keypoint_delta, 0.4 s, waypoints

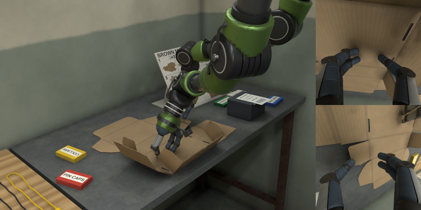R 57 515 1165, -36 88 -30, -58 -46 -67, 53, tips 0 -41 146, 12 30 147, -12 30 147. L -4 555 961, -13 97 19, -68 4 -73, 42, tips 0 31 144, 12 -29 145, -12 -26 146. Base. Camera 575, -2 38 93, 100 5 0

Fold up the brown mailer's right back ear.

R473473471482488480503499504t500518498i500500500m500500500 L499513497515500516495499494t500496501i500503501m500500500 B500500500
